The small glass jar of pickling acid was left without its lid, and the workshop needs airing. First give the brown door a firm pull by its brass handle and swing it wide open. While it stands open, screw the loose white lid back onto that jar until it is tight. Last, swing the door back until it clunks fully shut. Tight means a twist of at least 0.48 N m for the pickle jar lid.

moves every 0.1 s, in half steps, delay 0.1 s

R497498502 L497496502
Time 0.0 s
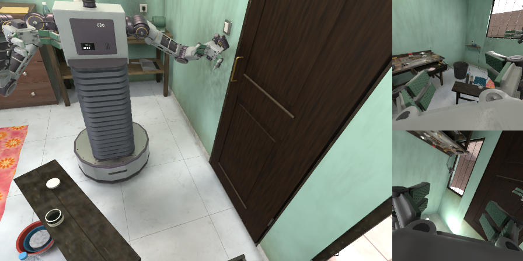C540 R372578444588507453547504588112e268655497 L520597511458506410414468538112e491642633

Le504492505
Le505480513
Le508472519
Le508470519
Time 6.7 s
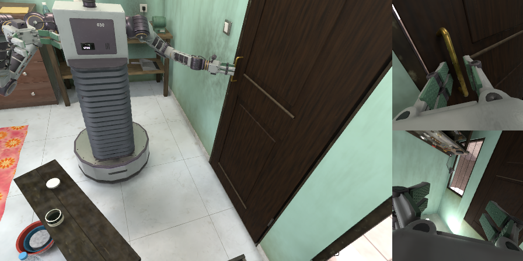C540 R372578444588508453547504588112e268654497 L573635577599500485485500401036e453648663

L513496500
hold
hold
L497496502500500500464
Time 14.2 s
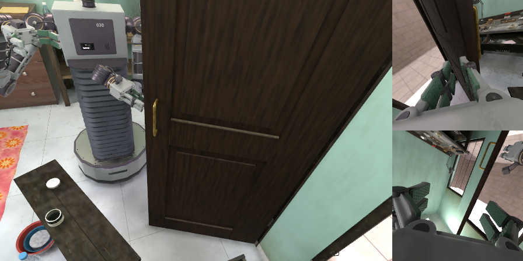C540 R372578444588507453547504588112e268654497 L454636457584534457454500411022e428674560

L542500482511524517500
L529498469508520514500
L514496456507518512500
L503498442510518513500
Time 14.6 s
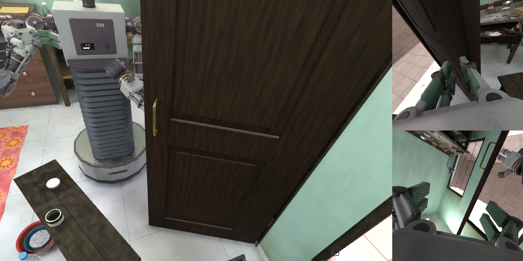C540 R372578444588507453547504588112e268654497 L462636452571546447440500420021e432674560

L500500426510520513500
L499500417511520511500
L499500417511520511500
L499498417511522511500
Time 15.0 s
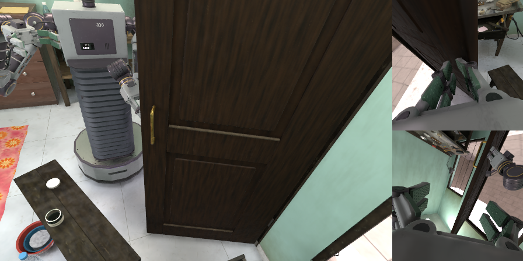C540 R372578444588507453547504588112e268654497 L461637435558557442429501430020e432668549

L501498418511522511500e524446440
L504498421511520511500e534442443
L508498425511520511500
L508498433510518510500
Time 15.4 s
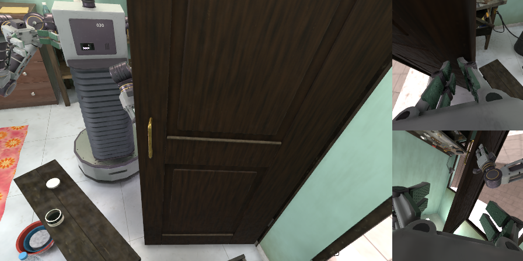C540 R372578444588507453547504588112e268654497 L461637419546565440420501440021e436656537

L507496444508516507500
L507496454507514505500e527448469
L508496461507512505500e530450474
L511496469505508503500
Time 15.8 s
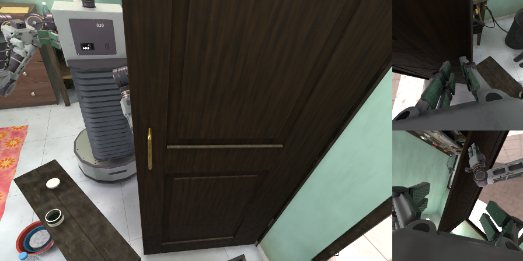C540 R372578444588507453547504588112e268654497 L462637404534573441413500450022e440645528

L507498474504508502500
L505496481502506503500
L503496485502504503500
L503498488501504502500
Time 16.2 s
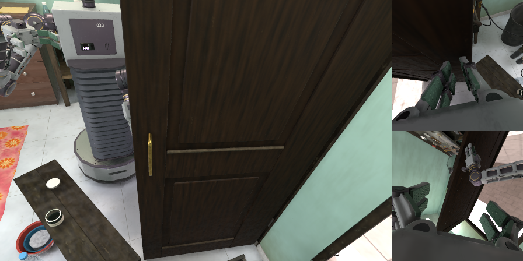C540 R372578444588507453547504588112e268654497 L464637398529576442411500455022e443637524

L504498492501504502500
L501498504503504500500
L490496523503504500500
L482496542504504502500
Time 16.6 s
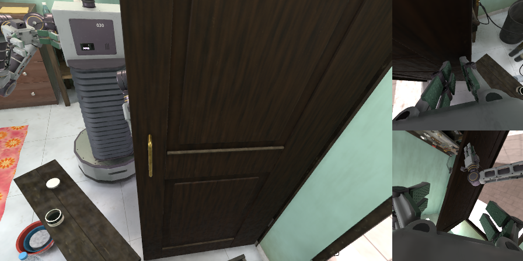C540 R372578444588507453547504588112e268654497 L464637397527577442409500458022e443634522

L476496554507504505500e513528520
L476496554508506504500e520522520
L483498544507504502500e515514513
L491500527504502502500
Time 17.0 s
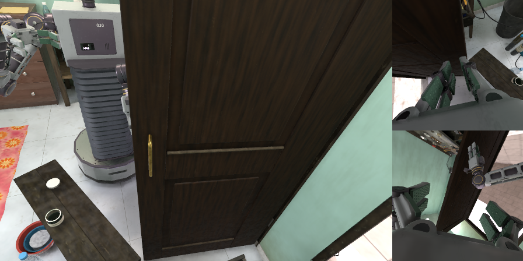C540 R372578444588507453547504588112e268654497 L459637406524579444408500461022e445641527

L497498512
hold
hold
hold
hold
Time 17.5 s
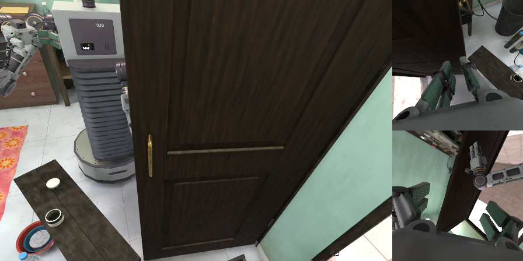C540 R372578444588507453547504588112e268654497 L458637410523581446408500461022e446642528

hold
L500496503
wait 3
R501498504 L501500504
R501504504e502508499 L501506504e498504497
R502514503e502518499 L501514502e499512496
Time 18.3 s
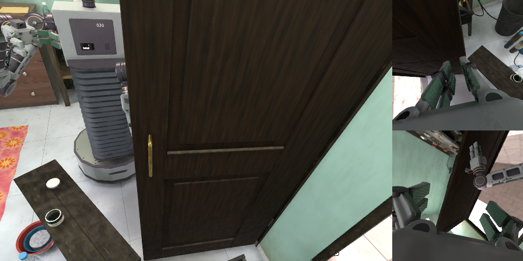C540 R372578444588507453547504588112e268654497 L457637410523581446408500461022e446642528

R501522502e503526498 L501522502e499520496
R501528502e503534498 L502528503e500528497
R501536504e502540499 L501536504e500536497
R501544504e500546503 L501544504e499542498
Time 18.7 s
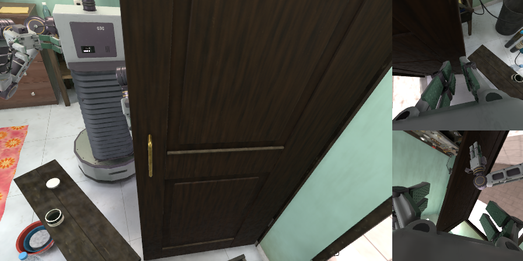C540 R372583444588507453547504588112e268660497 L458642410523581446408500461022e446647528

R500548503e499548506 L500548503e500542500
R501544502e501544504 L501544502e499540498
R502538503e500540500 L502540503e500536497
R502534503e502538496 L500534503e499534496
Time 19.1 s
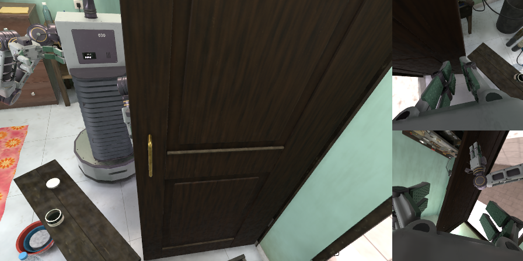C540 R372594444588507453547504588112e268670498 L458653410523581446408500461022e446657528

R501534504e502540496 L500534503e499534496
R501538504e502542499 L500536503e500536497
R501536504e502540499 L502536503e500536497
R501538502e502540499 L502538503e499536498
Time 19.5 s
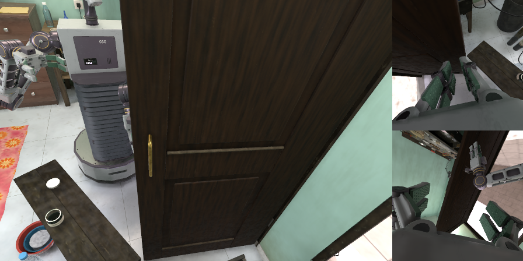C540 R372602444588507453547504588112e268678498 L457662410523581446408500461022e446666528

R501538502e502540499 L500538503e499538498
R500536503e502540499 L500538503e500538497
R501534504e502540496 L501534502e499536496
R501538504e502542499 L502538503e500538497
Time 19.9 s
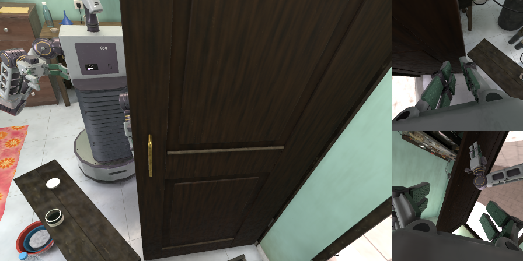C540 R372611444588507453547504588112e268687498 L457670410523581446408500461022e446674528

R502540503e502542499 L501540504e500538497
R501536502e502540499 L501538504e500538497
R501534502e502540496 L500534503e499536496
R500538503e502542499 L501536502e499538496
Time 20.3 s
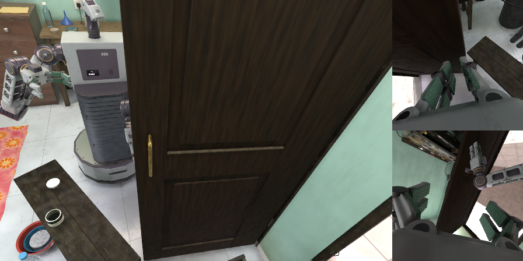C540 R372620444588507453547504588112e268696498 L458679410523581446408500461022e446683528

R501542504e500544500 L501540502e498540497
R502540503e500544500 L501542502e499540498
R502536503e503540498 L500538503e500538497
R500538503e502542499 L501538504e500538497
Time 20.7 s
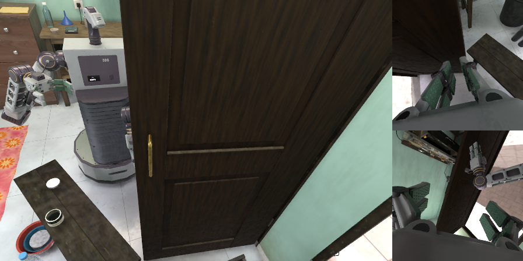C540 R372629444588507453547504588112e268705498 L457688410523581446408500461022e446692528

R500540503e500544500 L501540502e500540497
R501538502e502542499 L501540502e500538497
R502536503e502540499 L501536502e500536497
R502534503e502538499 L501534504e499536498
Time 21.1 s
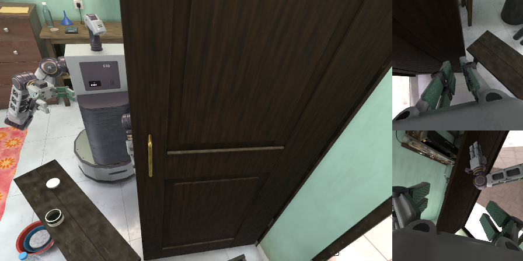C540 R372638444588507453547504588112e268714498 L457697410523581446408500461022e446701528

R500532503e500536497 L500532503e498534497
R500532503e502536496 L500530503e499534496
R501528502e504536492 L501528502e501532494
R502520503e505530491 L501522502e501526494
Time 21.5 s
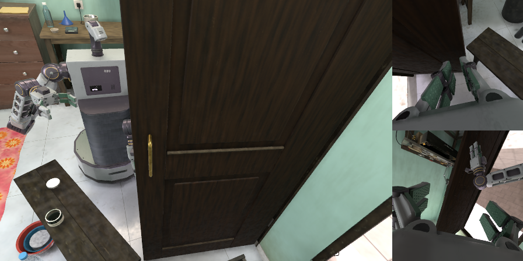C540 R372646444588507453547504588112e268722498 L457705410523581446408500461022e446709528

R502512503e502518493 L501512502e499516496
hold
R500500503
hold
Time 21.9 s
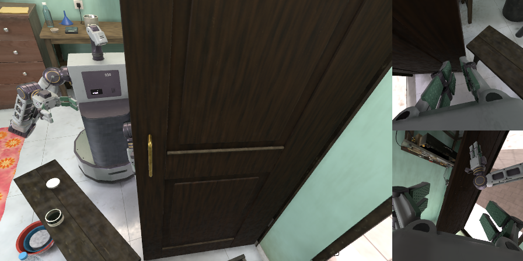C540 R372649444588507453547504588112e268726496 L457709410523581446408500461022e446714528

hold
hold
hold
Le516494500
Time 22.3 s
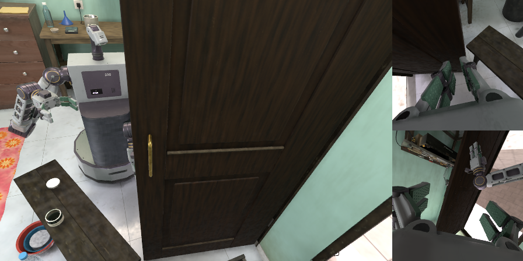C540 R372649444588507453547504588112e268726497 L457709410523581445408500461022e446714528

Le534488504
Le544482504
Le544480504
Le542478505
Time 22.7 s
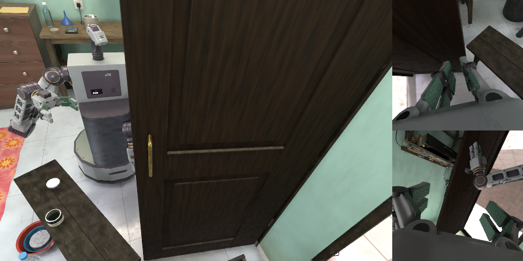C540 R372649444588507453547504588112e268726497 L457709410523581446408501461022e452712528

Le539476505
Le539474505
L501496502e539472505
Le537472504
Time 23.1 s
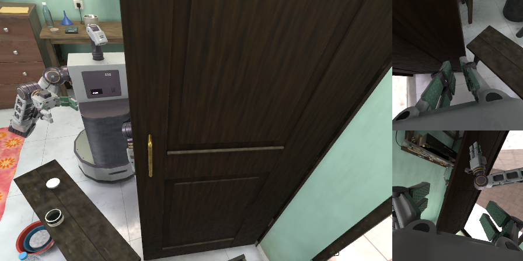C540 R372649444588507453547504588112e268726497 L457709410523581446408501461022e461707530

Le534470504
Le532468505
Le531464504
Le528466503
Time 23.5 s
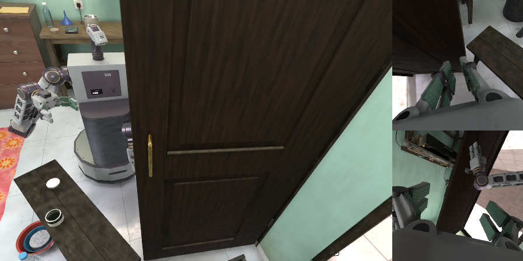C540 R372649444588507453547504588112e268726497 L457709410523581446408501461022e469701531

L501496502e525466503
R501498502498500501478 L500496503498502501540e522468503
R497506500497498505500 L494502505498502501540e515484506
R496518498494498512500 L481510508497504500540
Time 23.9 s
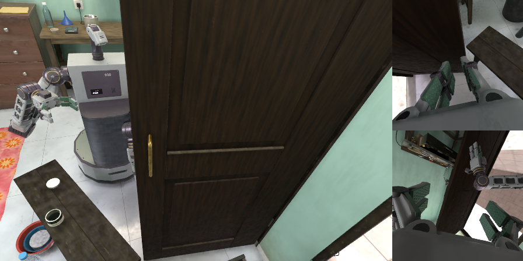C540 R372650444588508453547505588108e268726497 L457709410523580445408500462032e475693532

R493530495489498519500 L472516507496506501540
R491538492485496527500 L469518509494508499540
R488546491483494531500 L463524511494508499500
R487552493483492534500 L456528512494510499500
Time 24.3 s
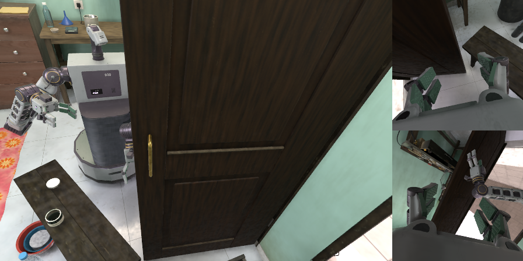C540 R370657442587518454543519588090e263724498 L451713411521579442406500466098e476696534

R483556495484492535500 L452532510492510499500
R483556498486494534500 L450532511490510497500
R480560500487492535500 L446536512492510499500
R478562502488492537500e467478510 L445536510490512500500
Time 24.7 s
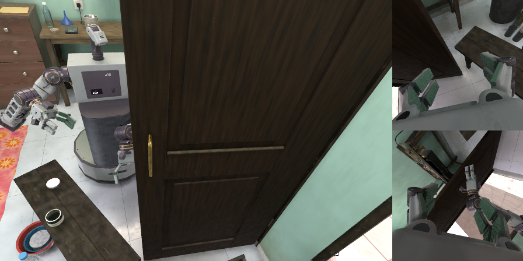C540 R366670441583534456531539587090e254719501 L441721413517575436404499473100e476701537

R475564504488492537500e470478511 L443534509490512500500
R475564504490490536500e470476511 L443536509490512500500
R472564504493490536500 L443534509489512499500
R471564502493490536500 L445536508489510499500
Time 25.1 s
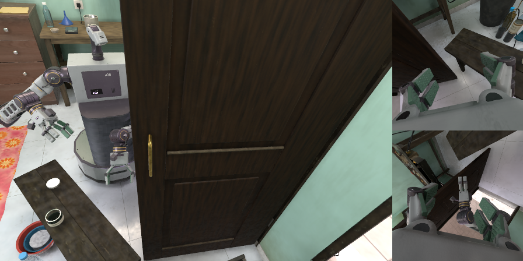C540 R361684441575551458512552585090e247714504 L428729415512570429402497481100e474707539

R470566503494488538500 L444534506490510500500
R468568502496486537500 L442534504490512500500
R467568500497486535500 L442532504487512500500
R466568502498486537500 L442534504487510500500
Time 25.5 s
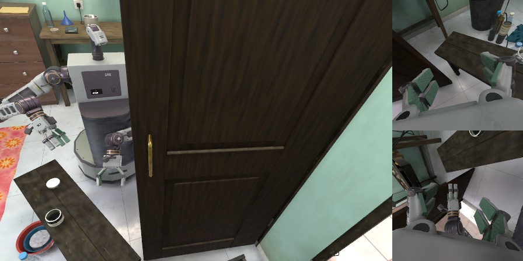C540 R355698441564566461493556583090e240707506 L418736416507565424401497488100e472713541

R464566503500486536500e490478497 L444534503487510500500
R464566503502484534500e495484497 L444534503487512500500
R464566503502482534500e492484496 L442532504488512501500
R462566504502480534500e495484494 L444532503488510501500
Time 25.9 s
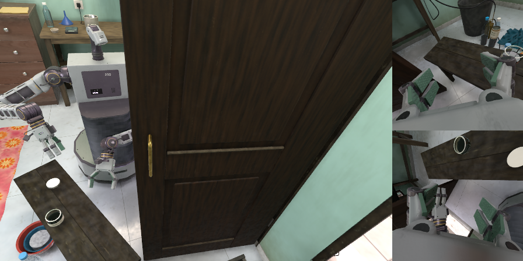C540 R346715441547582468466550580090e237702506 L403745416500557418400496498100e467718542

R462566507503480533500e499492496 L443532502487510500500
R462566507506478531500 L442532500487512500500
R464564506507476528500 L443532502487512500500
R464564506507474528500 L442532500486510501500
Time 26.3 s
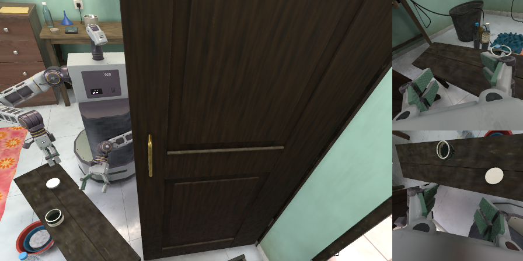C540 R338730442531592478443537573090e236699506 L391752416493549413400496506100e461723542

R465562507505474526500 L442532500486510501500
R467560506506472523500 L442532500487510500500
R467560506507470522500 L442530500486510501500
R468558505506468521500 L442530500486510501500
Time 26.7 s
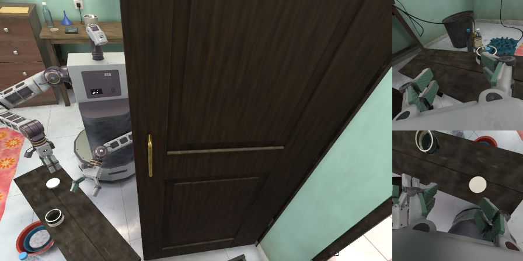C540 R331743443519597486426523562090e236698505 L380759415487542410401497513100e454728543

R471556505506468518500 L444532500486510501500
R472554504508468517500 L446530499486510501500
R474554503507466515500 L450528498487510500500
R476552501504464512500 L456522499490508500500
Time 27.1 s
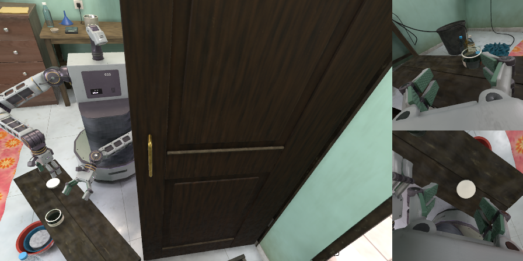C540 R325756443508600495410509543090e238700504 L367766415480532407402498520100e443733544

R481546502505468509500 L464518500490506500500
R484538502505472506500 L470514501493506501500
R488526501502480503500 L477510500493504501500
R493516501500486503500 L483506501494502499500
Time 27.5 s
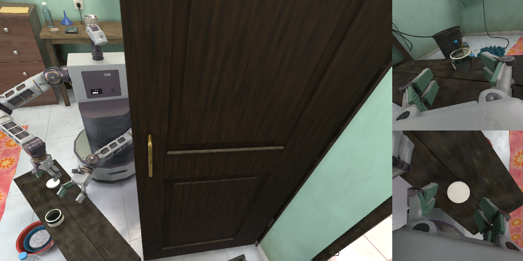C540 R320768443501600500402501518090e239702504 L358771414475525406403500526100e435736545

R497508500 L490504503497502500500
R500500500
hold
hold
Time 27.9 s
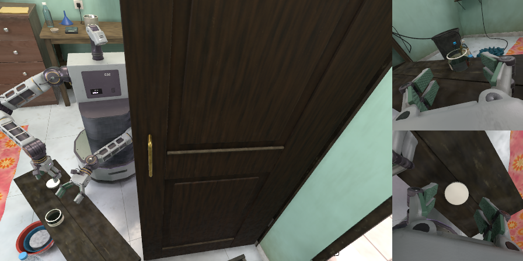C540 R319770443500600500401500514090e239702504 L356772414474523406404500527100e431737546

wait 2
R500494503 L500496500
Re504510502
R501494502
hold
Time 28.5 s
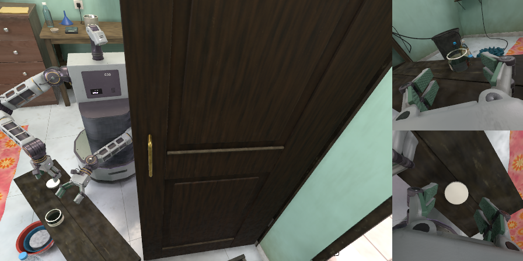C540 R319769443500600500401500514090e239703504 L356772414474523406404500527100e431737546

hold
R501516504501500502500 L500496500
R502536506
R504546505
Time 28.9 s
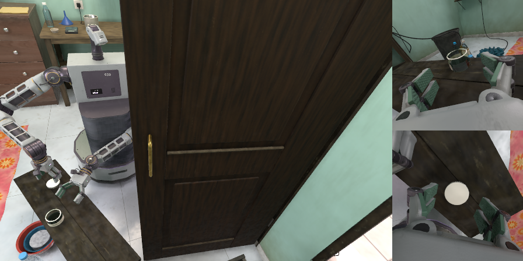C540 R319772444500600501401500514090e240704504 L356772414474523406404500527100e431737546

R504546505498500501490
R501538504
R501526502
R501512502
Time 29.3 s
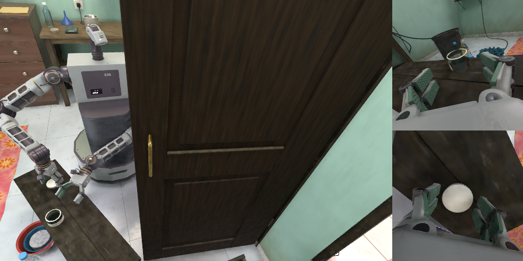C540 R320781444499600500401499514081e241708505 L356772414474523406404500527100e431737546

hold
hold
R498496501499500498472
hold
R501496502500500500500
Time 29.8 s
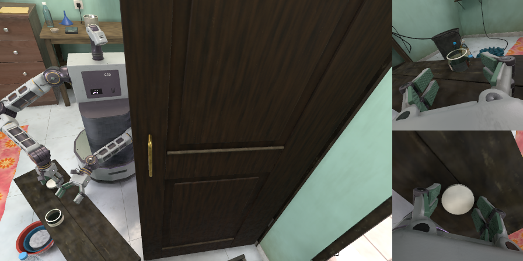C540 R320783444500600500401500514079e241708505 L356772414474523406404500527100e431737546

hold
hold
hold
R500478500
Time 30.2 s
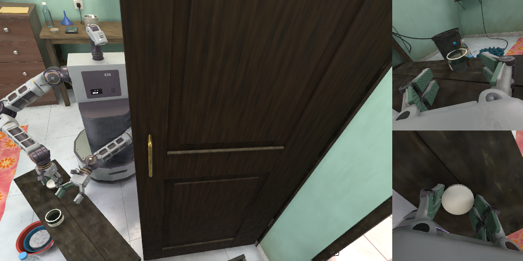C540 R320783444500600500401500514066e241708505 L356772414474523406404500527100e431737546

R500458497
R502436486
R502422473
R504412459
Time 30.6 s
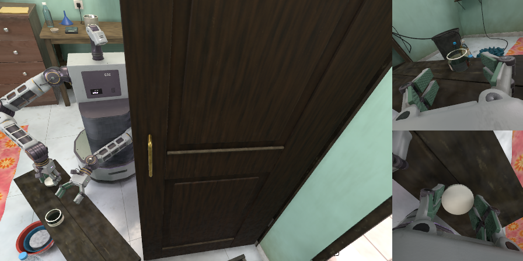C540 R320773442500600500401500514066e241706504 L356772414474523406404500527100e431737546

R508410448
R519424434
R531444420
R541468412e581530444 L501496502
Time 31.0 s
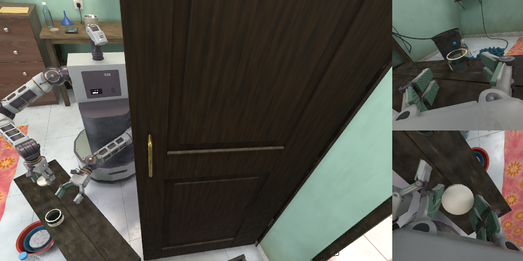C540 R323756429500600501401500514066e246705497 L356772414474523406404500527100e431737546

R548486409e589526445
R552496408497500500500e592516446
R555500408e595504446
R557508414e596498450
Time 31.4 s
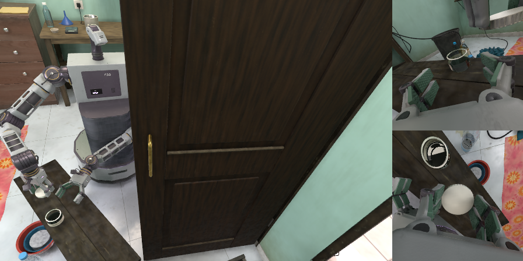C540 R332754412500600502401500514066e264709485 L356772414474523406404500527100e431737546

R560516420e598494456
R558524434
R552526446
R539522462
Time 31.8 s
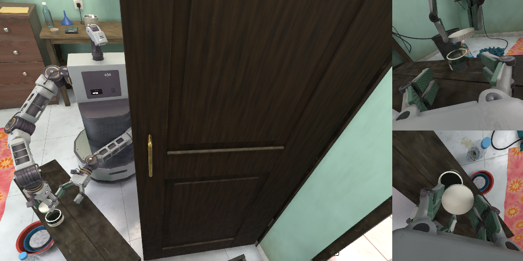C540 R345758393500600501401500514066e285708475 L356772414474523406404500527100e431737546

R526516477
R513506490
hold
R500498500
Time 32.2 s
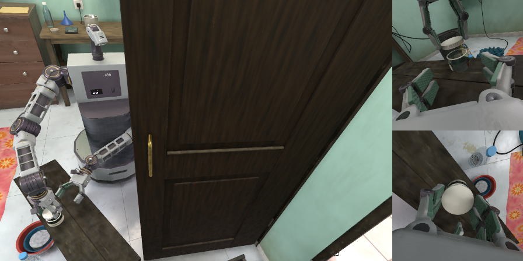C540 R350761389500600500401500514066e294706473 L356772414474523406404500527100e432737546

hold
hold
R499504508
R499512511
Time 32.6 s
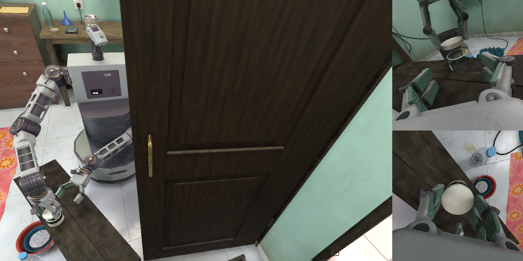C540 R350761388500600500401500514066e294706473 L356772414474523406404500527100e431737546

R499516508
R501514504
R500512503
R500510503
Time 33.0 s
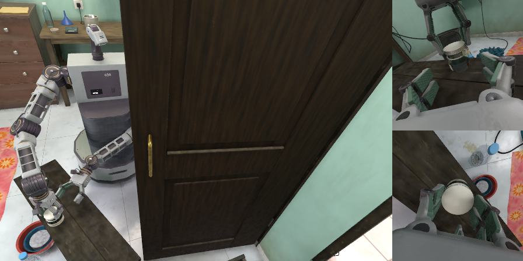C540 R350766390500600500401500514066e293708474 L356772414474523406404500527100e432737546

R501508502
R501506502
hold
hold
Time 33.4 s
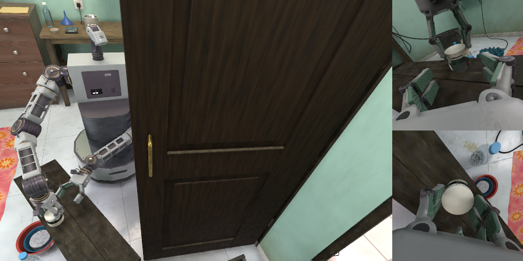C540 R350767390500600500401500514066e294708474 L356772414474523406404500527100e431737546

hold
R500504503
hold
R501504502
hold
